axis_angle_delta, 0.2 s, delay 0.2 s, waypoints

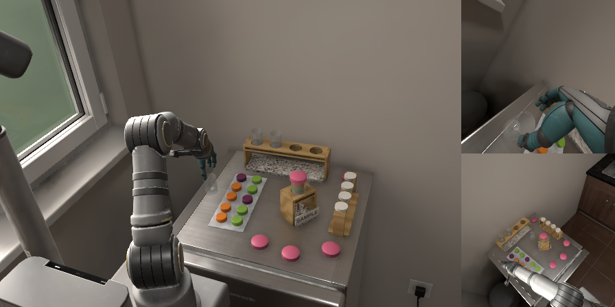R 575 147 88, 0 0 -100, 99 16 0, 57, tips 13 4 104, 18 74 105, 3 74 105. Base. Camera -424 -435 906, 75 37 -55, 39 -92 -8

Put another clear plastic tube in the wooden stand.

position: 0.0 0.0 -2.4; rotation: 0.70 0.22 -0.68 0.3; thumb: -0.1 -0.2 0.0; index: 0.0 0.1 0.0; middle: 0.0 0.0 0.0
base: 0.0 0.0 0.0
